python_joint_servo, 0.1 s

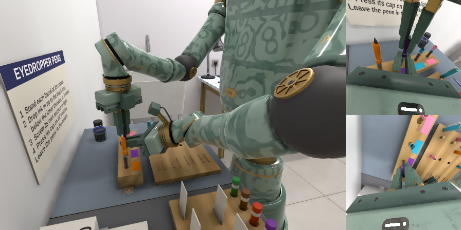R joints 41 -11 -34 72 68 -142 150, 470 4 121, 1 -1 -100, -83 -56 0, 9. L joints 55 27 -108 98 -21 -61 -56, 464 7 84, 81 -48 -33, -51 -86 1, 11. Torso joints 449. Base. Camera 451 496 367, -23 -89 -39, -97 25 0
right.servo_j([0.716, -0.201, -0.592, 1.265, 1.190, -2.477, 2.613])
right.gripper.move(0.009)
left.servo_j([0.960, 0.471, -1.890, 1.717, -0.362, -1.063, -0.972])
left.gripper.move(0.011)
torso.move(0.449)
base.move(0.000, 0.000, 0.000)

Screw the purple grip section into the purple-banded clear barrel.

right.servo_j([0.715, -0.199, -0.595, 1.263, 1.189, -2.472, 2.605])
right.gripper.move(0.000)
left.servo_j([0.963, 0.471, -1.891, 1.719, -0.352, -1.062, -0.979])
left.gripper.move(0.000)
